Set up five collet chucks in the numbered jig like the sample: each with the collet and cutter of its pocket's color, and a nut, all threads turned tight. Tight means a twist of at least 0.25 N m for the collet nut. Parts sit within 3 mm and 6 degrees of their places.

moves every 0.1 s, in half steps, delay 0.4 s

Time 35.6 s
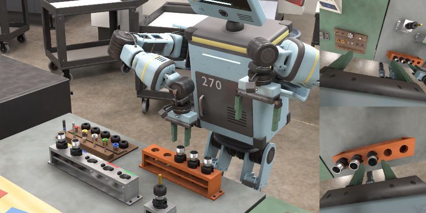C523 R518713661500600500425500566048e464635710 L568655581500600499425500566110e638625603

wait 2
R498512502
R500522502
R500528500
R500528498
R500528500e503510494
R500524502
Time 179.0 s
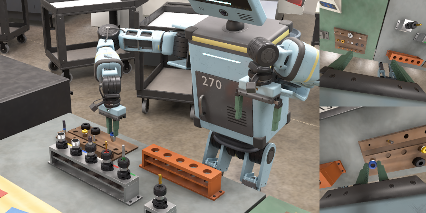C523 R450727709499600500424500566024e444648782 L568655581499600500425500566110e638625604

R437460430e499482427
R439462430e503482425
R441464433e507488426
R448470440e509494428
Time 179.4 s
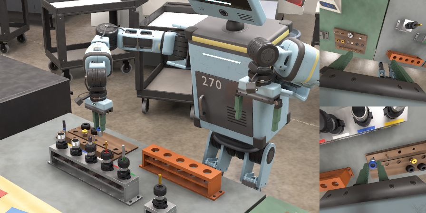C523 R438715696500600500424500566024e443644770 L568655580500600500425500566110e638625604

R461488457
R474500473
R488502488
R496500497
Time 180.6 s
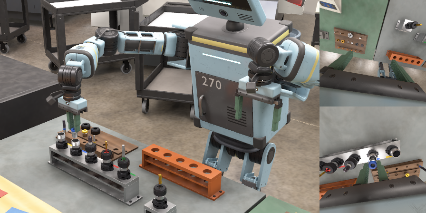C523 R419705674500600500424500565024e445641745 L568655580499600500425500566110e638625603

R500526500
hold
R500502500
hold
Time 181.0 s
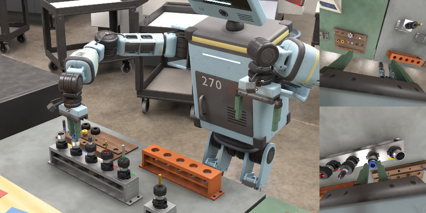C523 R419713674501600500425500566024e444645745 L568655580499600500425500566110e638625603

hold
R500502500500500500512
hold
hold
hold
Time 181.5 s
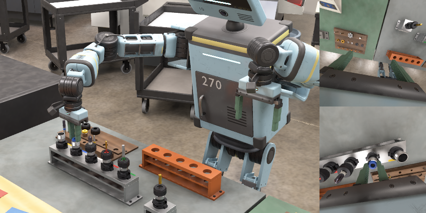C523 R419716674500600500425500566024e444646745 L568655580499600500425499566110e638625604

R500492500
R500478502
R495472515500500500494e497480516
R487478538
R478492565
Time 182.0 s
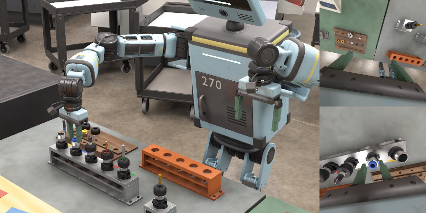C523 R419716674500600500425500566036e444646745 L568655580499600500425500566110e638625603

R471502584
R467508594
R467510596
R467512596e503502576
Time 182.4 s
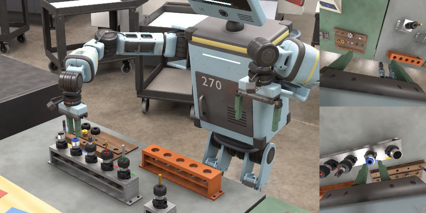C523 R417711678500600500425500566030e444643749 L568655580499600500425499566110e638626603

R467514596
R467512594
R469514596
R469512596
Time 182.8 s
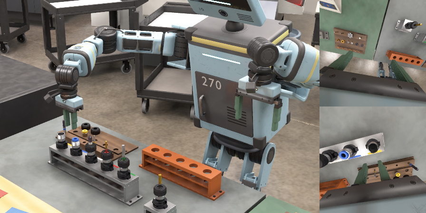C523 R411712697500600500425500566030e442645766 L568655581499600500425499566110e638625603

R467514596
R468516592
R471518586
R478520567
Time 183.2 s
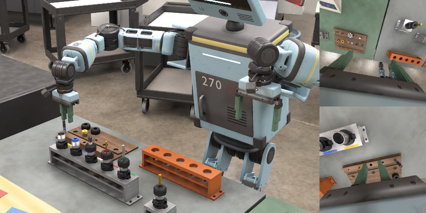C523 R404715717500600500425500566030e444646781 L568655580499600500425499566110e638625603

R484520544
R490514523500500502500
hold
hold
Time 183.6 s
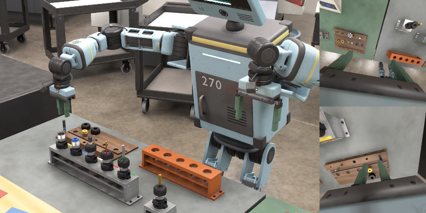C523 R397719737500600500425500566030e447649793 L568655581499600500425499566110e638625603

hold
hold
hold
R502520500e499496496
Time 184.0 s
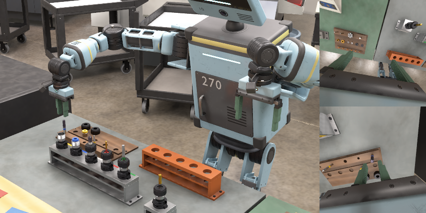C523 R394722744499600500425500566030e449650796 L568655580499600500425499566110e638625603

R504540501
R502556500498498500500
R502564502
R500556502
R500538500500500500500
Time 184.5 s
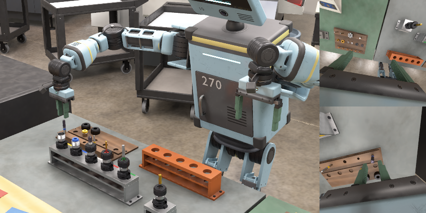C523 R395725744499600500425500566030e449650796 L568655581499600500425499566110e638625604

R500518500
hold
hold
R500500500500500500470
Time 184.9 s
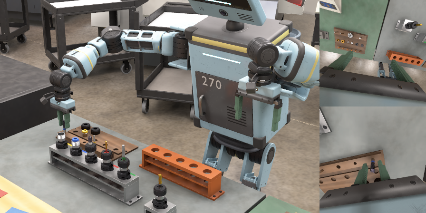C523 R395736744500600499424500566030e447653793 L568655580500600500425500566110e638625604

hold
hold
hold
hold
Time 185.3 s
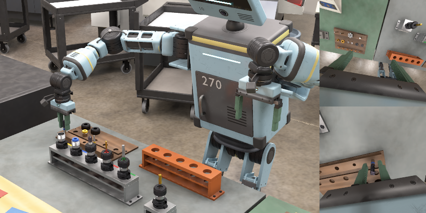C523 R395738744500600499425500566029e447653792 L568655581499600500425500566110e638625604

hold
R500482500
R500462498
R501448496
R504444490
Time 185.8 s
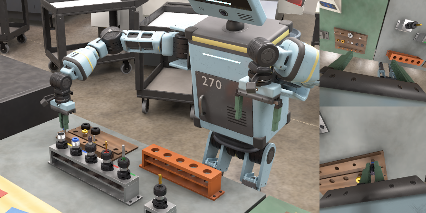C523 R395738744500600499425500566011e447654792 L568655580499600500425500566110e638625604

R512444468
R518448442
R524450421e486478463
R530452412e484474453
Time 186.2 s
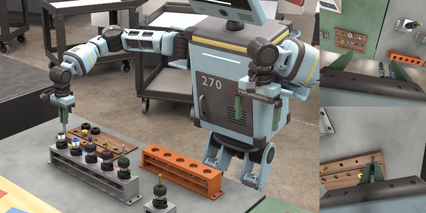C523 R395730743500600499425500566011e448652794 L568655581499600500425500566110e638625604

R532452408
R530452408
R530456408
R530456408
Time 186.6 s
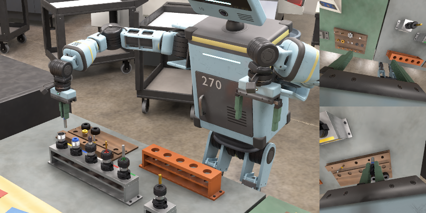C523 R400719730500600499424500566011e447649791 L568655580500600500425500566110e638625604

R530456408
R530454408500500498500e495474424
R530456410e500472421
R530456410
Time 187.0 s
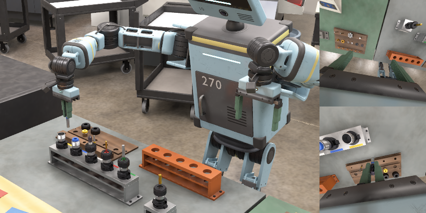C523 R406709710500600499424500566011e444644779 L568655581500600500425500566110e638625604

R530460412
R528470420
R521482441
R513496462
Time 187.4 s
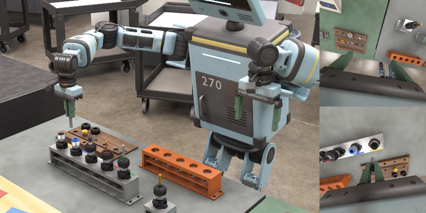C523 R413699691501600500424501566011e443639763 L568655580500600500425500566110e638625603

R505502483
hold
hold
hold
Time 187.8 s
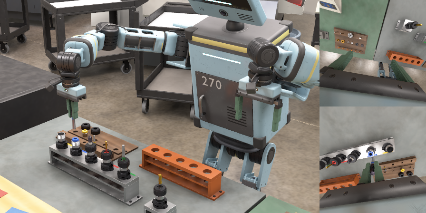C523 R418693675501600500424501566011e445637748 L568655580500600500425500566110e638625604

R500500500502500500500
hold
hold
R500510500
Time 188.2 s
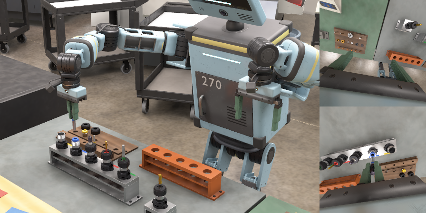C523 R419694674501600500424501566011e445637746 L568655581499600500425500566110e638625604

R502522500500502502500
R502532500
R500534500e498508498
R500530500
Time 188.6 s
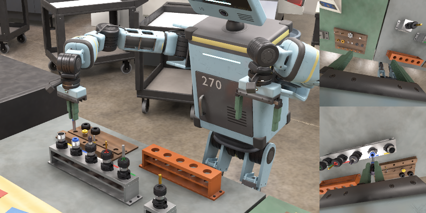C523 R419694674501600500424500566011e445637746 L568655580499600500425500566110e638625604

R500522500
R500520502
R500516500
R500510500
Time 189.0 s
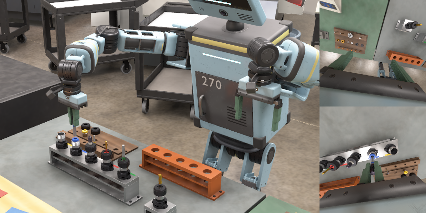C523 R419701674500600500425500566011e445639746 L568655580500600500425500566110e638625604

hold
hold
hold
R500506500
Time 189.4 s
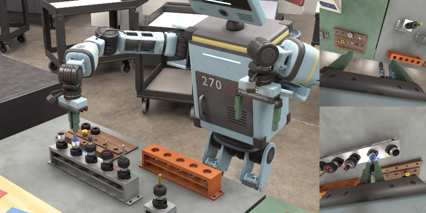C523 R419704674500600500425500566011e445641746 L568655581499600500425500566110e638625604

R500516500
R500522500
R500522500
R500520500
R500518500500500500519
